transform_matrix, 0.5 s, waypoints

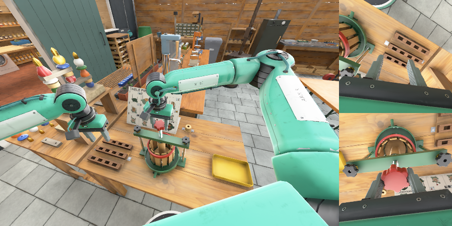R 485 -58 302, 0 0 -100, 45 89 0, 50. L 483 201 293, 1 0 -100, 20 98 0, 51. Base. Camera 136 -19 698, 72 -18 -67, -23 -97 0
right matrix: -0.893 0.451 -0.001 0.485 0.451 0.893 0.000 -0.058 0.001 -0.001 -1.000 0.302; gripper: 0.050
left matrix: -0.981 0.195 0.006 0.483 0.195 0.981 -0.003 0.201 -0.006 -0.002 -1.000 0.293; gripper: 0.051
base: 0.000 0.000 0.000

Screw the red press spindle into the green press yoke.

right matrix: -0.389 0.921 -0.002 0.485 0.921 0.389 0.000 -0.058 0.001 -0.002 -1.000 0.302; gripper: 0.064
left matrix: -0.981 0.193 0.008 0.483 0.193 0.981 -0.004 0.201 -0.008 -0.003 -1.000 0.294
